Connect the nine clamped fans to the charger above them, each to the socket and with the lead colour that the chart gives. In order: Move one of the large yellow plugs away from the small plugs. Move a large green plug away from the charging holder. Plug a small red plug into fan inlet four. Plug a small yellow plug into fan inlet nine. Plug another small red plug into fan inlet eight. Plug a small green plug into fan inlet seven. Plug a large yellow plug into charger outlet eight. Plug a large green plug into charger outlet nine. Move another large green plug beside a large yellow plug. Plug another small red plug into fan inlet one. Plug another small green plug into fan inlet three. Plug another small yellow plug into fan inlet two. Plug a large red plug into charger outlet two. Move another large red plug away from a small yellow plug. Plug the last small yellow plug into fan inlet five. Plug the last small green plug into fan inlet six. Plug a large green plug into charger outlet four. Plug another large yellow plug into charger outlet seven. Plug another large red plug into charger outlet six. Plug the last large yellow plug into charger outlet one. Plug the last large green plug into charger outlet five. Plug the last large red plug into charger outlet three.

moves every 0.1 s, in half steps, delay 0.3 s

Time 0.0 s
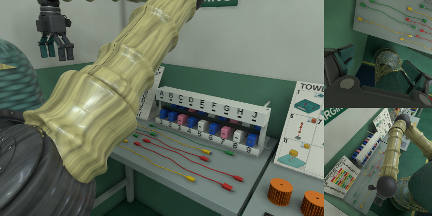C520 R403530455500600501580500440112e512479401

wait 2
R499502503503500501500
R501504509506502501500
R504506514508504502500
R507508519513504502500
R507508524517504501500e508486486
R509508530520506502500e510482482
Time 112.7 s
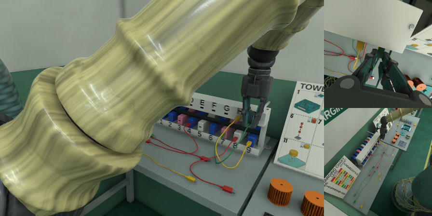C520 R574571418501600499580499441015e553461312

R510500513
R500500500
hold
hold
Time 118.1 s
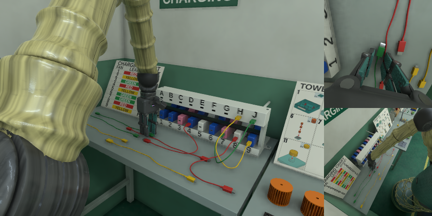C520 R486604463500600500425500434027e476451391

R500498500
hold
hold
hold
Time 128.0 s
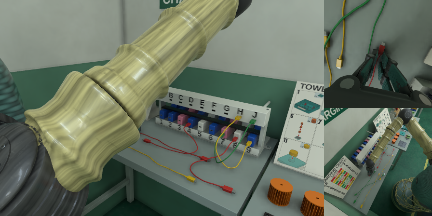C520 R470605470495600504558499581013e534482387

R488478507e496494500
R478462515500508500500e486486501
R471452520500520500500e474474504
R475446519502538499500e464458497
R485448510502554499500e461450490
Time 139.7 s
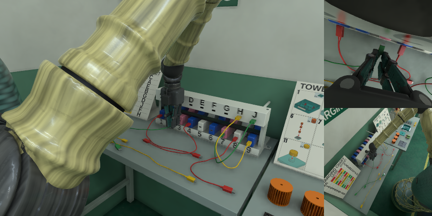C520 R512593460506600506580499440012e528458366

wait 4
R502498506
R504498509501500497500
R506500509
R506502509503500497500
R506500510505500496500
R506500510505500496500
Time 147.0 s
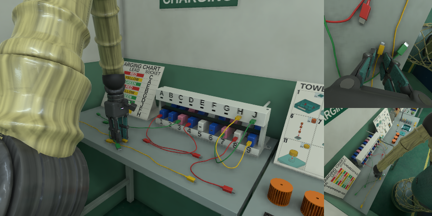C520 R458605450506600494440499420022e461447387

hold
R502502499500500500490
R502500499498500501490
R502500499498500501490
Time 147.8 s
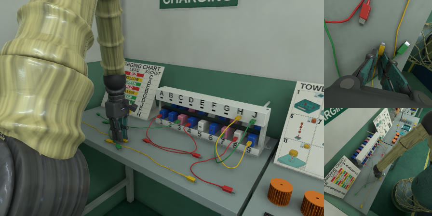C520 R459605450505600494441498420013e463447387

hold
hold
hold
R500488500
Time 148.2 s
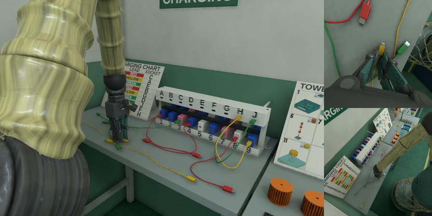C520 R459605450505600494440499420012e463447387

R500474500500496500500
R499452498499486498500e513476469
R502436499499472498500
R510436504500456500500
R524452507498444501500
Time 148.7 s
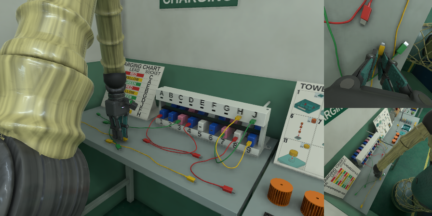C520 R459602450505600495441499419012e463445385

R542472513499436498500
R557488518499436498500e584510490
R566496519499434498500e598518493
R571500521500434500500
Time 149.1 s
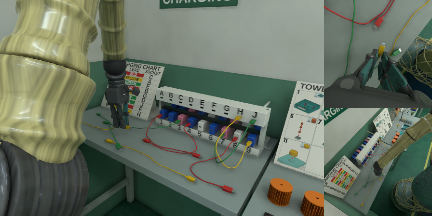C520 R462589451507600497475499403012e475440376

R569500522502434499500
R569500522502434499500
R568500520501436497500e597534485
R569500522501436497500
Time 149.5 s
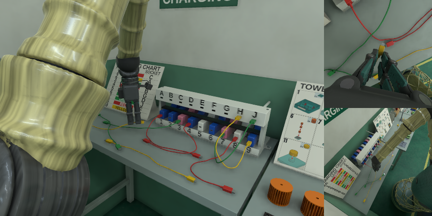C520 R477588455508600500524498403012e497445374

R564506526502442499500
R559510528500452500500
R547516531500470500500
R533520530502484499500
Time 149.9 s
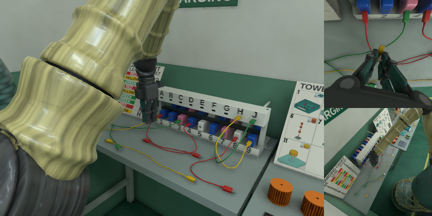C520 R490588459508600504562498422012e513451371

R520516522e514520514
R510508515
R505502507
R501500502
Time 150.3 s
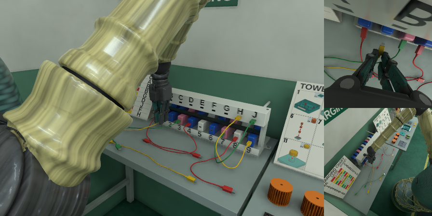C520 R501592466506600506580499440012e524459372

hold
hold
hold
hold
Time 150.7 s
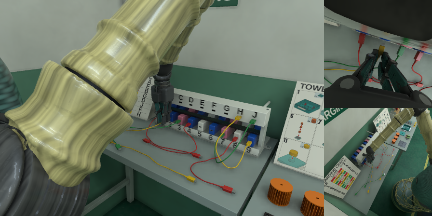C520 R502593468506600507580499440012e526461373

hold
R501500502
R502500506498500501500
R506502509
R506502510501500497500
R506502509505500496500
R506502509507500495500
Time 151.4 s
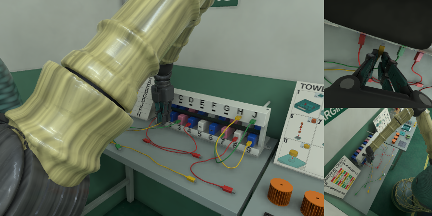C520 R503593468506600506580499440012e526461374

R509500512507500495500
R510500515
R510500515
R510500515
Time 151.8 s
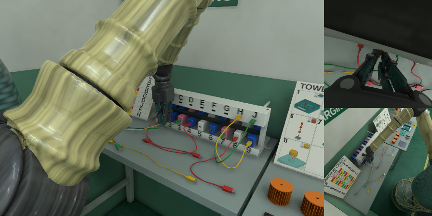C520 R503593470508599508580498440012e524461374

R500500500502500499500
hold
hold
R500500500
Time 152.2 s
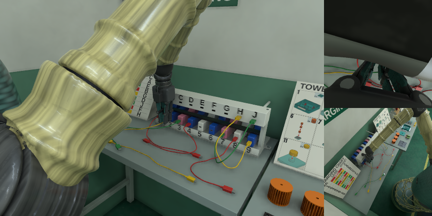C520 R504593471508599508580498440013e524461375

hold
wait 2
R500500500502500499500
hold
hold
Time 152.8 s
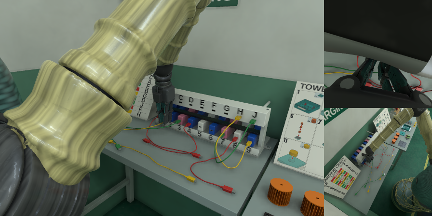C520 R504593471509599509580499440012e523460375

R500500500500500500511
hold
hold
hold
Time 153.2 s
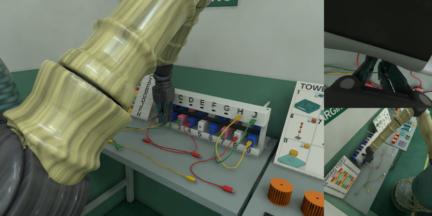C520 R504593471509599510580499440015e523460375

R497498499
R496490495
R492482490499498498500
R486476480498490501500
R480474471498478501500
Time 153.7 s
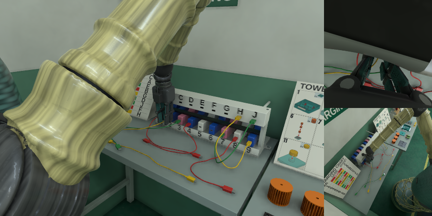C520 R504593471509599510580499440024e523460375

R482482466496462501500e540504465
R483492464494448502503e556520467
R483504464493438503500e559528470
R481508464493434503500e553532477
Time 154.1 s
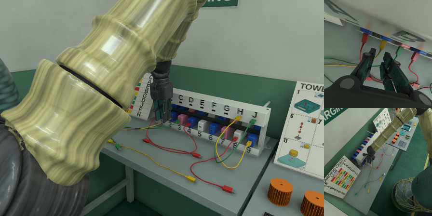C520 R501588466508599510587498450024e526458368

R479510463494434500500e548532481
R481512462494434500500e543530485
R480514461493434499500e539530489
R480514461493434499504
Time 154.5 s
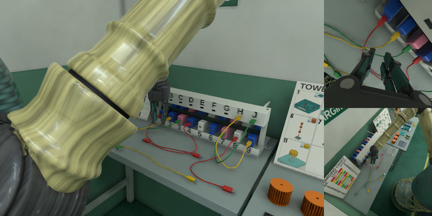C520 R497589458502600507600498495027e538464363

R481514462493436499500
R479516463495438498500
R484526472495450498500e517522504
R487532479497466497500e513524512
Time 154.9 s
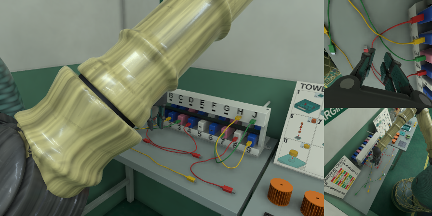C520 R493592450500600503590498543030e545469360

R494532490497482499500e508518514
R497524497
R497514499
hold
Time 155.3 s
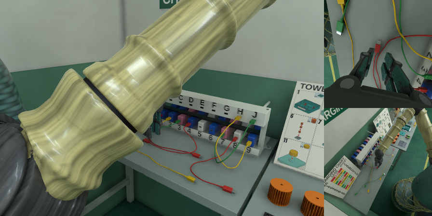C520 R490597444502600500573499569031e547473362

hold
hold
hold
R497508499500498500497
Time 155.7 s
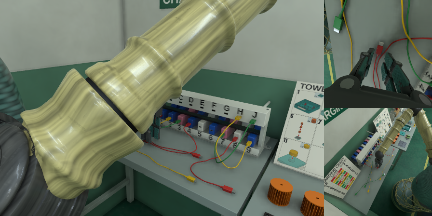C520 R490600444502600500571499571031e547474363

R496516500500496500500
R496518500
R498514501
R500508500
R500504500
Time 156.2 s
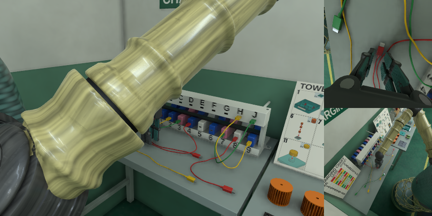C520 R489602444501600499569499572028e547475364

hold
hold
hold
R500500500500500500481
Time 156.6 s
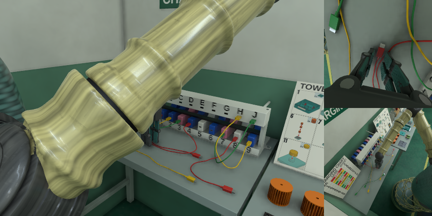C520 R489604444502600500569499572028e546475366

hold
R500498500
hold
hold
hold
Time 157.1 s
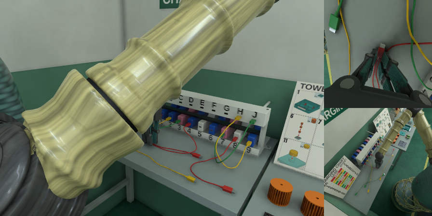C520 R489604444502600500569499572015e547475366

R498488501
R498474501500504500500e503492486
R501452502500516500500e497480477
R502440506500530500500e490468474
R506438515500548500500e480462478
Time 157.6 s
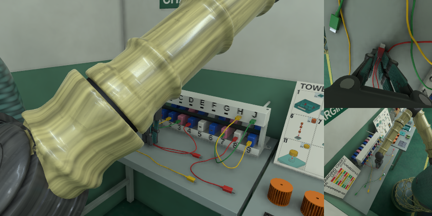C520 R489603444501600500569499572015e546475365

R510442524500562500500e471460488
R514446531500568500500e467460494
R516450535500570500500e465462499
R516452535500570500500e463466500
